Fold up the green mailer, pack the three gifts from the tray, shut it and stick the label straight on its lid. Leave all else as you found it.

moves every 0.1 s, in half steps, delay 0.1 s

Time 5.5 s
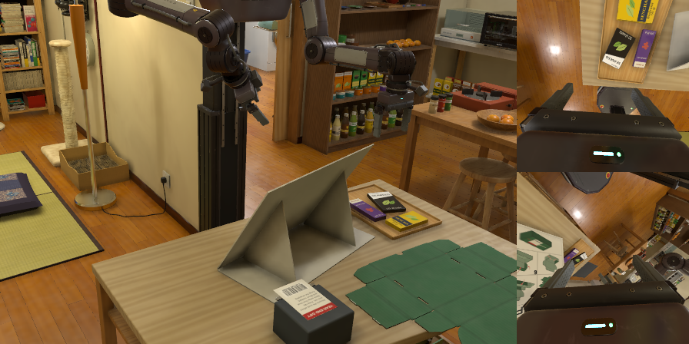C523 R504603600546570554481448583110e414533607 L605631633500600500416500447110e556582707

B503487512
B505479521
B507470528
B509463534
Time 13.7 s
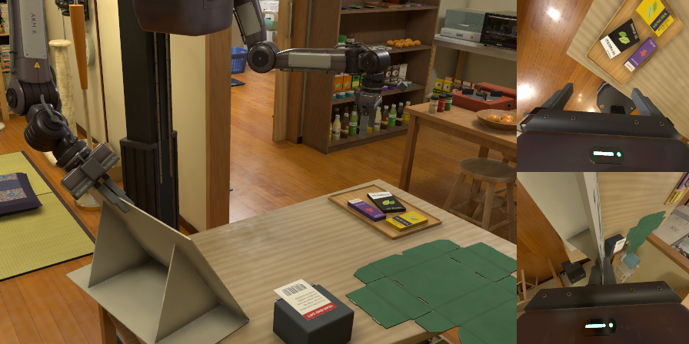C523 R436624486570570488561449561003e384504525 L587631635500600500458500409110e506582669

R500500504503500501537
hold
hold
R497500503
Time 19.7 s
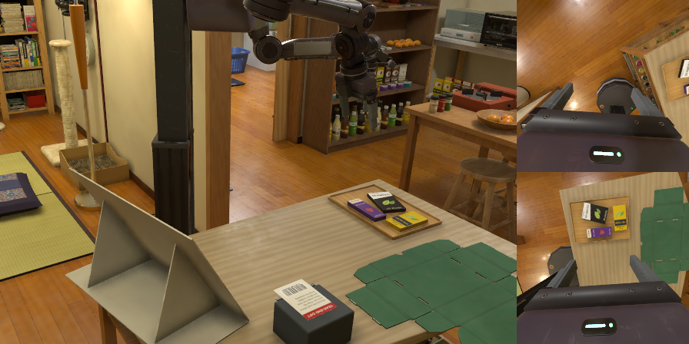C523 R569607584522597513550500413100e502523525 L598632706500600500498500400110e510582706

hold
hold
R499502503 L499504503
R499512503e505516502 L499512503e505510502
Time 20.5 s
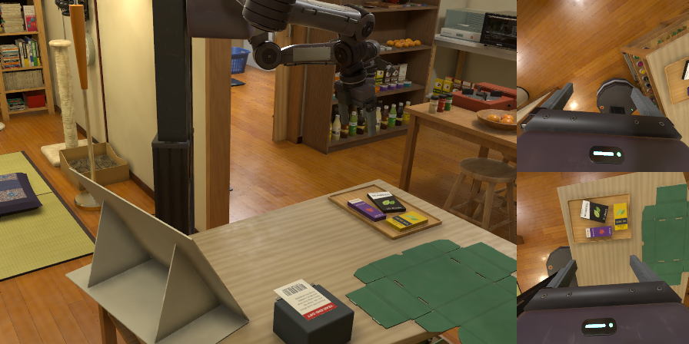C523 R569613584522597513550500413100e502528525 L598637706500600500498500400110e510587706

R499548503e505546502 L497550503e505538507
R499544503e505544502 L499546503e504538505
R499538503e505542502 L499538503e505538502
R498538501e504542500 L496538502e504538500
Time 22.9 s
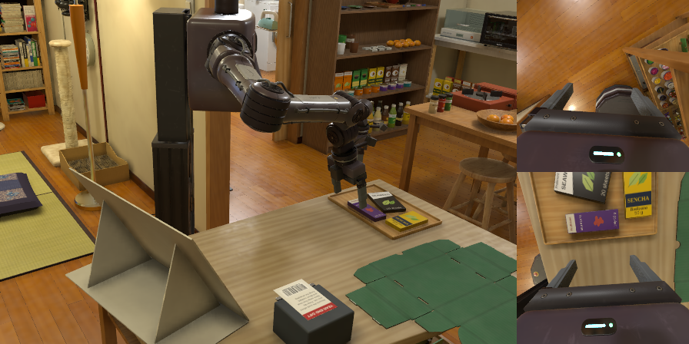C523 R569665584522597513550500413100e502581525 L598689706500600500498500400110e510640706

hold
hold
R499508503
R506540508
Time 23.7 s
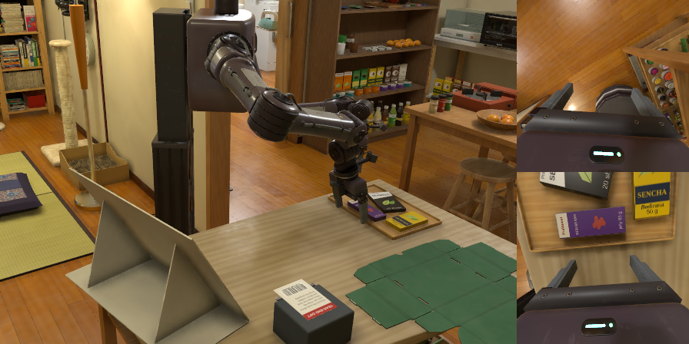C523 R572680587522597513550500413100e507586527 L598689706500600500498500400110e510641706

R520514517
R533500523
R547500530
R556500535
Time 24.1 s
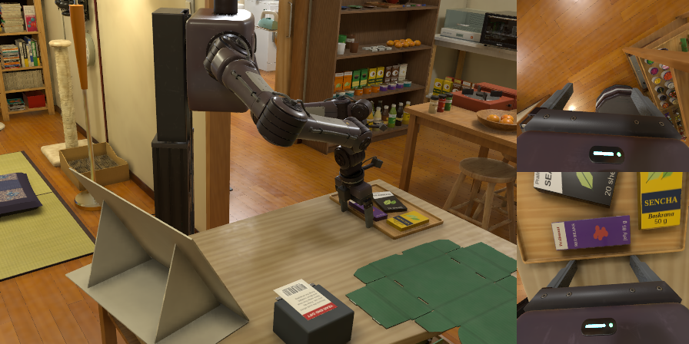C523 R578683591522597513550500413100e513591531 L598689706500600500498500400110e510641706

R553500534e553508538
R550500531
R547500530
R539500527
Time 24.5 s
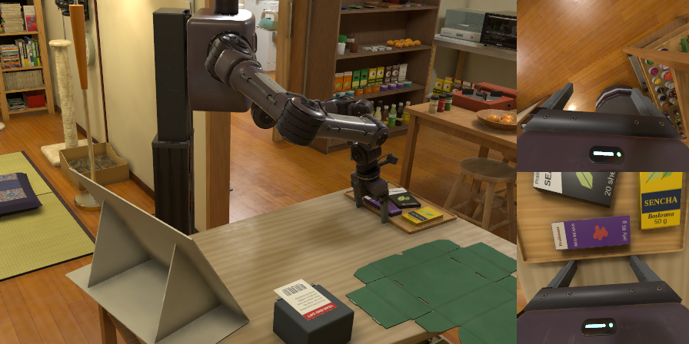C523 R591683598522597513550500413100e524593539 L598689706500600500498500400110e510641706

R530500520
R515500509
hold
hold
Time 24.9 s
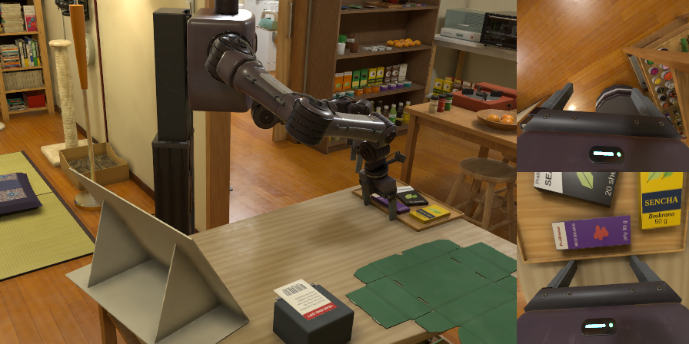C523 R596683602522597513550500413100e529594544 L598690706500600500498500400110e510641706

R477474471501500497460
R460452441502500495500
R469450420505500491500
R483464407507500491500
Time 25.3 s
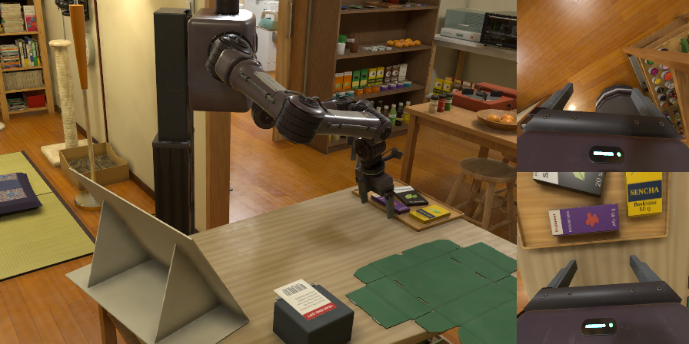C523 R591677593525596514550499413100e522591537 L598690706500600500498500400110e510641706

R494470403507500491500
R497472404506500489500
R498474403508498488500 L499500503
R498478403508498488500
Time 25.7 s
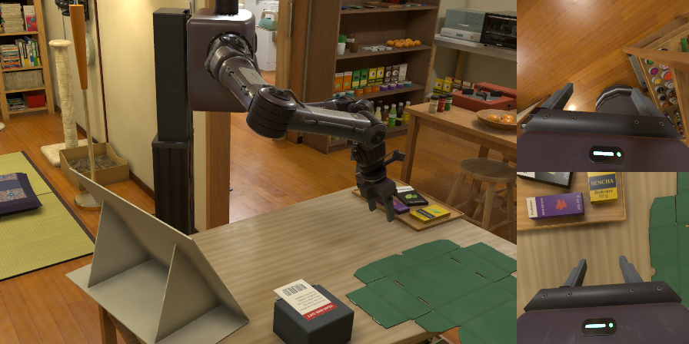C523 R590670571532593519550500413060e506584526 L598690706500600500498500400110e510641706

R499488400506500489500
R501498400505500487500
R504508401505500487500
R504512401506500489500
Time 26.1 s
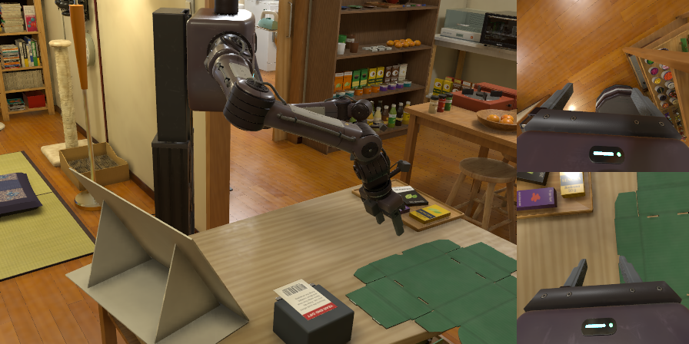C523 R590669549541588524551500414060e494579522 L598689706500600500498500400110e510641706

R505512403508500488500
R507512402508500488500
R504514401506500489500
R503514403506500489500e522512506
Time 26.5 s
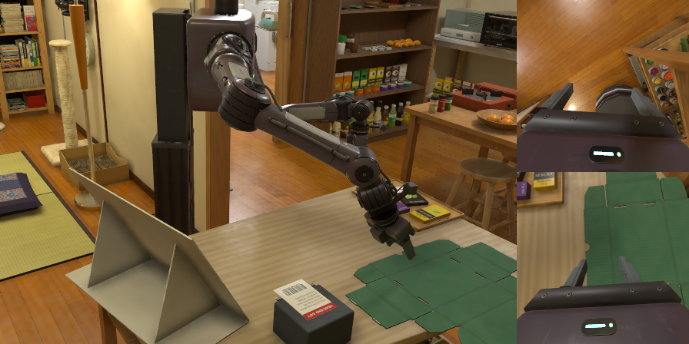C523 R592672526548583529551501414060e491579522 L598689706500600500498500400110e510641706

R504512412504502490500
R506506422504502490500
R501506445503500492500
R501504465
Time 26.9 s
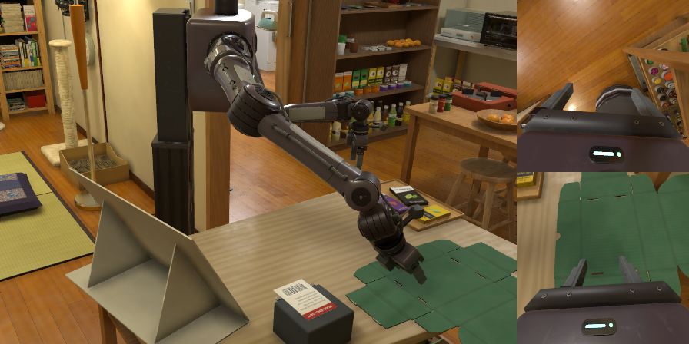C523 R592675507554578532551500414060e496582523 L598689706500600500498500400110e510641706

R498500486
hold
hold
hold
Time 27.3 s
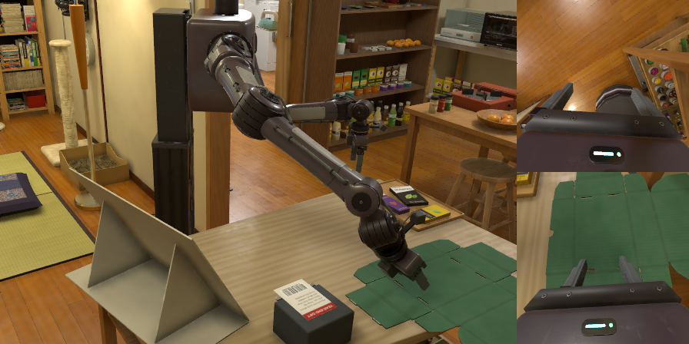C523 R593675504555577532551500414060e498584524 L598689706500600500498500400110e510641706

R500514500
R500528500
R500526500
R500516500
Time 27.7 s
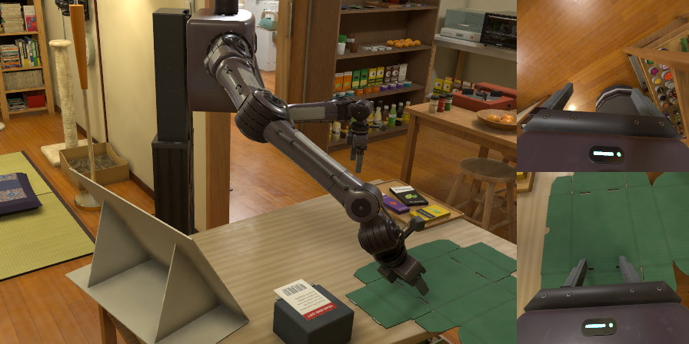C523 R593680503555577532551500414060e500586525 L598690706500600500498500400110e510641706

R496512502
R496510502
R497508503500500500500
hold
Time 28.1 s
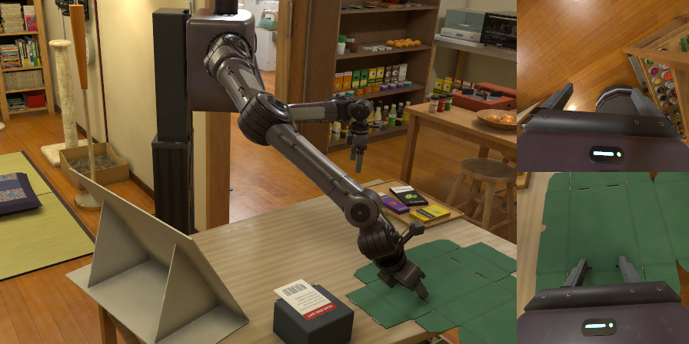C523 R593682503555577533551500414060e502588526 L598689706500600500498500400110e510641706

R499506503500500500482
hold
hold
hold
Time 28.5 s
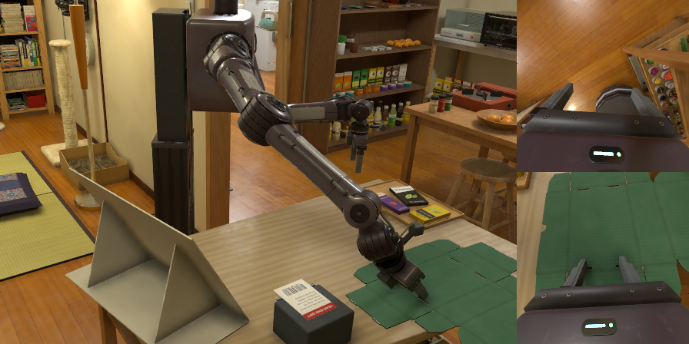C523 R593682503556576533551500414060e502589526 L598690706500600500498500400110e510641706

hold
hold
R500504504498500501495
hold
hold
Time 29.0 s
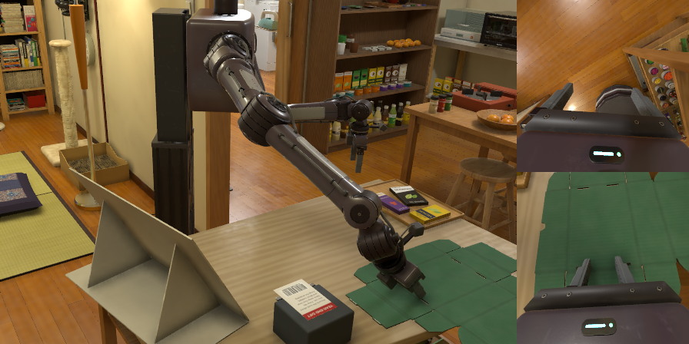C523 R593682503555576533551500414045e502589526 L598689706500600500498500400110e510641706

hold
R472504516500512500500
R449504528498522501500
R437504535499524503500
R438504543501522502500
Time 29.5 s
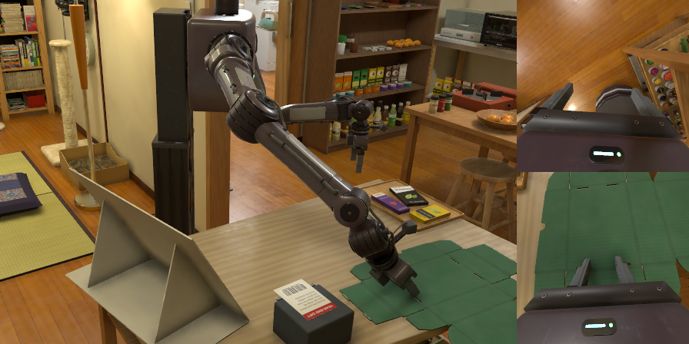C523 R589682505558576527543500410045e493585523 L598690706500600500498500400110e510641706

R444502547501524502500
R444502547501524502500
R440502543501520502500
R436502533502516499500
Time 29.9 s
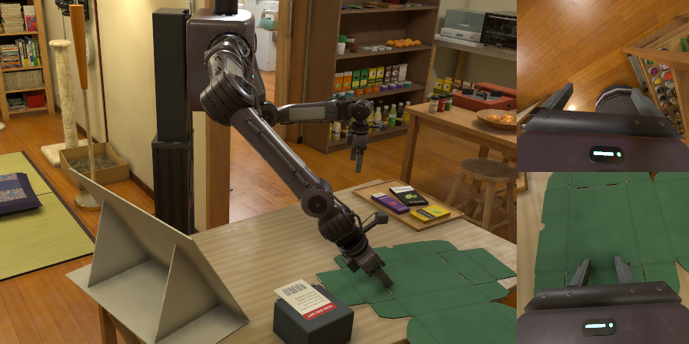C523 R577682514562577516526499403045e481574520 L598690706500600500498500400110e510641706

R432502524
R429502517499496503500
R428502510501484502500
R431502505501478502500
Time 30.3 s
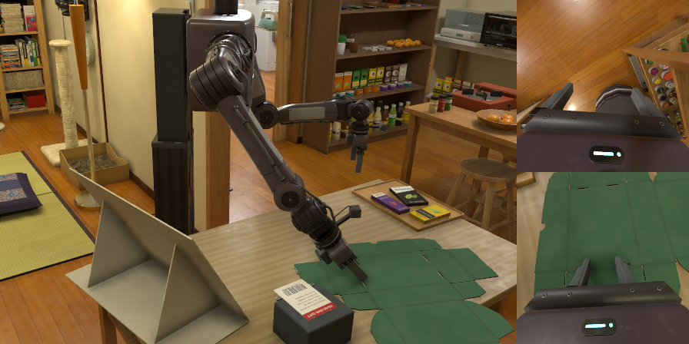C523 R563682519563577512520499402045e476566521 L598689706500600500498500400110e510641706

R442502501500478500500
R456502499500482500500
R463502494499486503500
R466502491499486503500
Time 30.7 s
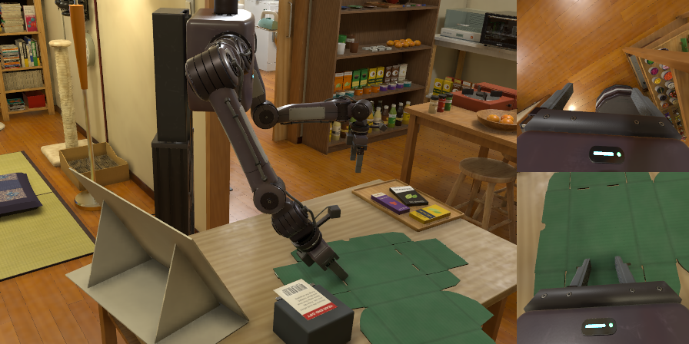C523 R551682520561576523535500406045e474562521 L598689706500600500498500400110e510641706

R466502492499486503500
R468502496501484502500
R472502505500482500500
R474502520500482500500
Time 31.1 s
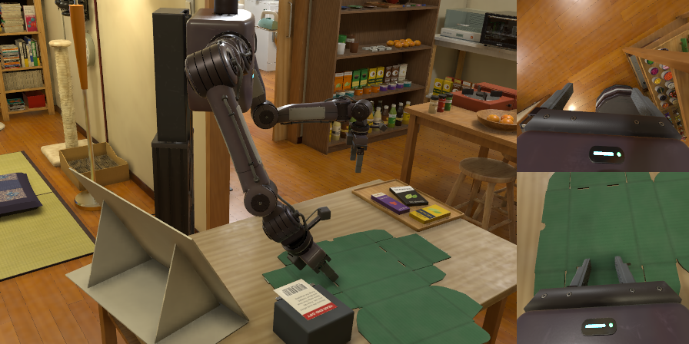C523 R545682518558576529546500411045e474561521 L598689706500600500498500400110e510641706

R467502535499480503500e492494501
R457502546499480503500
R451502553501486502500
R445502556501494502500
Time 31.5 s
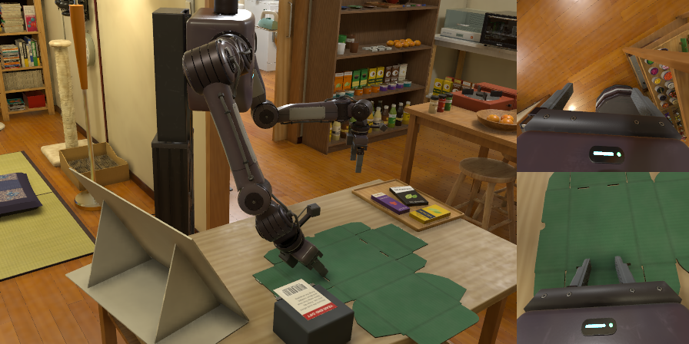C523 R538682524553577536557499418045e472559522 L598689706500600500498500400110e510640706

R443502556501496502500
R444502558501494502500
R450502562
R455502564
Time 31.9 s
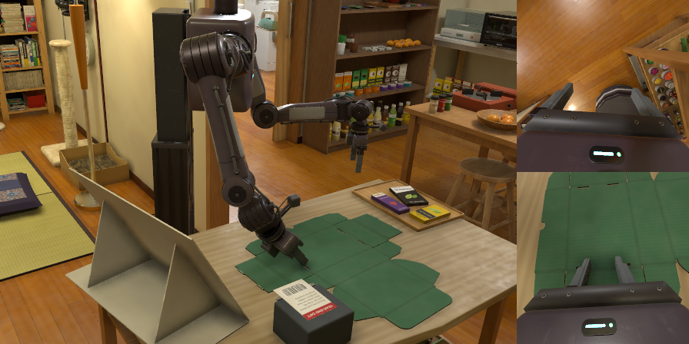C523 R527682536551577539561500421045e471555523 L598690706500600500498500400110e510640706

R455502562500502500500
R449502560500506500500
R448502552500510500500
R451502542500510500500
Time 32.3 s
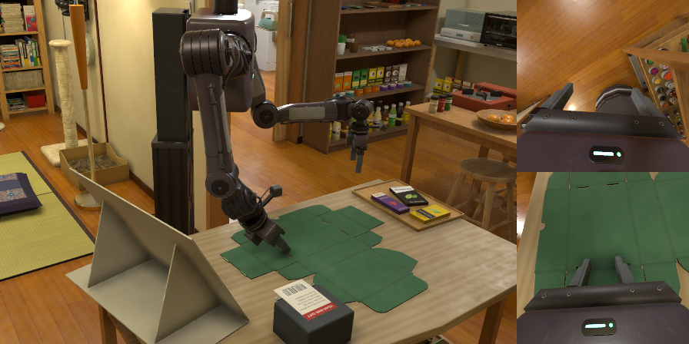C523 R517682549552577538559500420045e470553523 L598690706500600500498500400110e510640706

R461502531500508500500
R472502521500506500500
R485502511
hold
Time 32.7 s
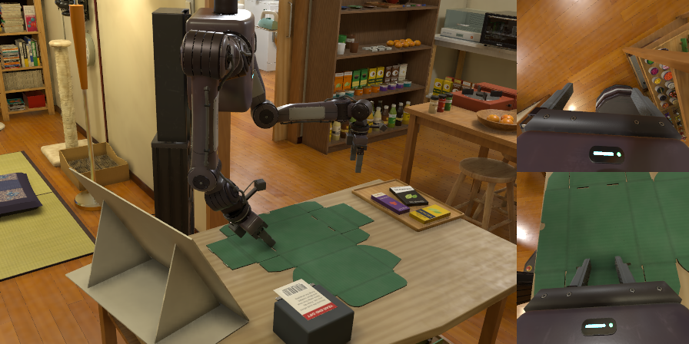C523 R508682555554577534554500416045e471553523 L598689706500600500498500400110e510640706

hold
R499502503500500500510
hold
hold
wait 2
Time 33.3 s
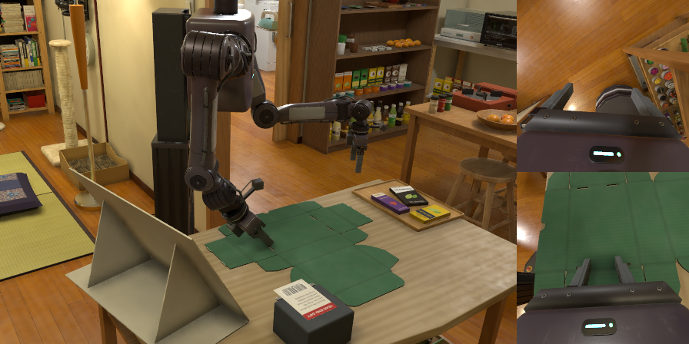C523 R508682556555576534554499416046e471554523 L598689706500600500498500400110e510640706

hold
R501498502
R500484504
R500466504500504500460
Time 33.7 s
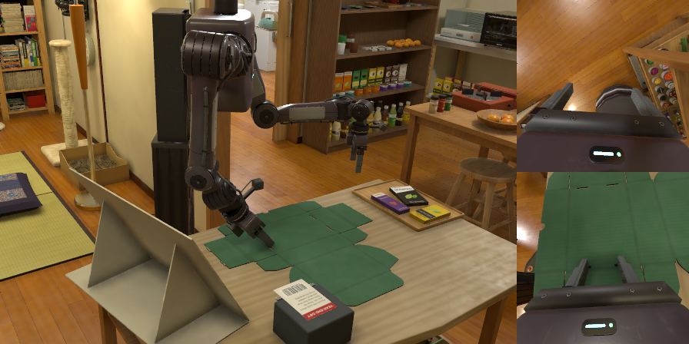C523 R508682556554577534554500416055e471553523 L598690706500600500498500400110e510640706

R495460493502516504460
R489464479501532508460
R484480468502544510500
R482496462503552512460e483488507
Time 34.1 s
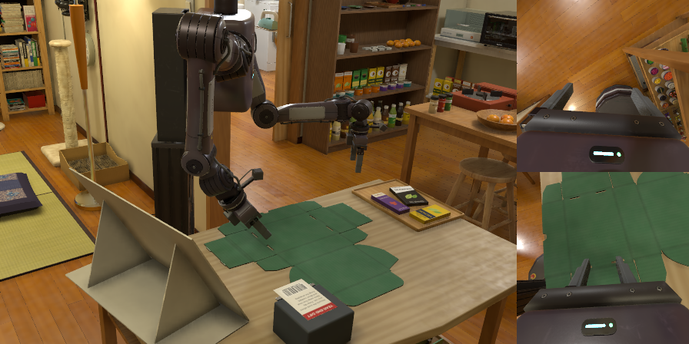C523 R506674553556579525538503408040e469545526 L598689706500600500498500400110e510640706

R481502460503554512467
R481500460503554512500
R479500461502554514500
R479500461502554514500
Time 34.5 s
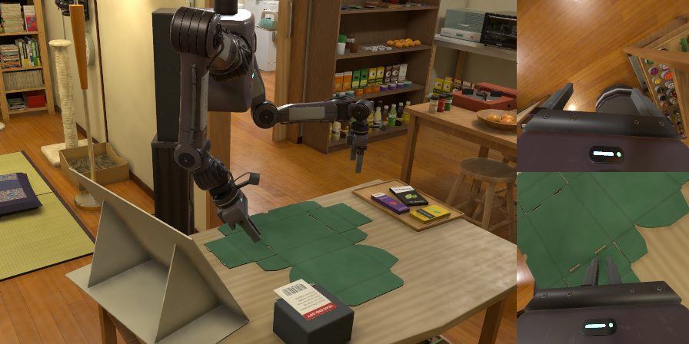C523 R502674544554584504497507400007e466543527 L598689706500600500498500400110e510640706

R481500460503554512500
R479502461503552512500
R479502461502552514500
R479500461502554514500
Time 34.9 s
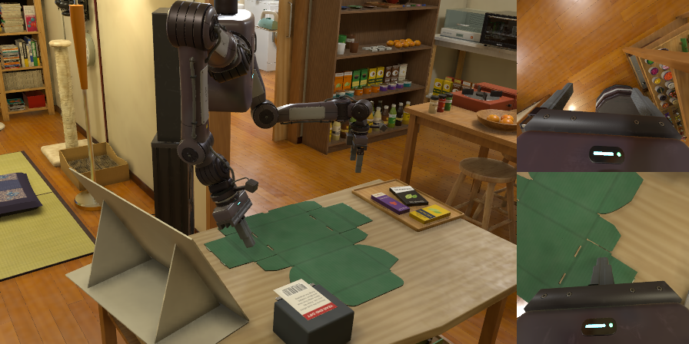C523 R498675535543589486456507410000e464540529 L598689706500600500498500400110e510640706

R481500460503554512500
R479500461503552512500
R481500465503548512500
R486500471502540510500
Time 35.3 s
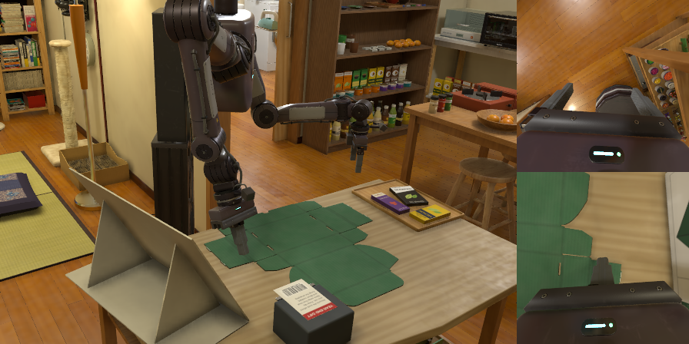C523 R494675526526593474424503435000e462537531 L598689706500600500498500400110e510640706

R492498486500522506500
R495498498
hold
hold
hold
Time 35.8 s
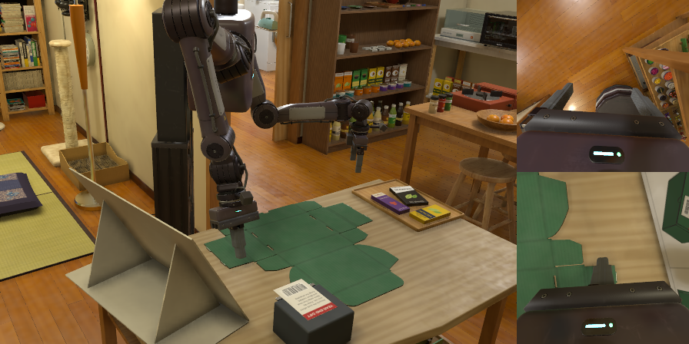C523 R492675523518594471416500446000e461536531 L598689706500600500498500400110e510640706

hold
R499500503
R501500502
hold
R499498503
hold
